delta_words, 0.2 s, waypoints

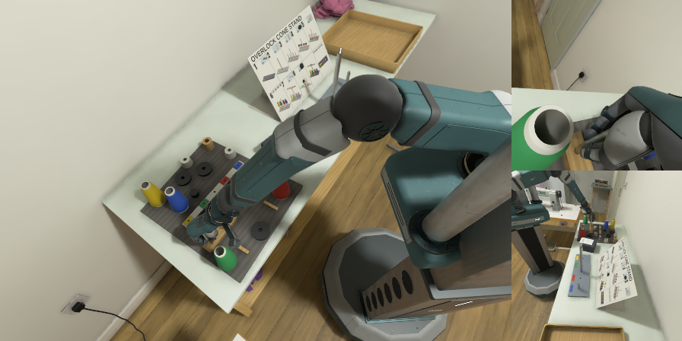R -232 771 269, 0 100 0, -100 0 -5, 5, tips 15 36 125, 22 56 125, 4 56 126. Base. Camera 1636, -10 83 54, 99 11 0

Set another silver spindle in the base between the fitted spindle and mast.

R right 3 up 33 away 3 tipaway 0 close 5t501507498i499496498m500498499 B500500500
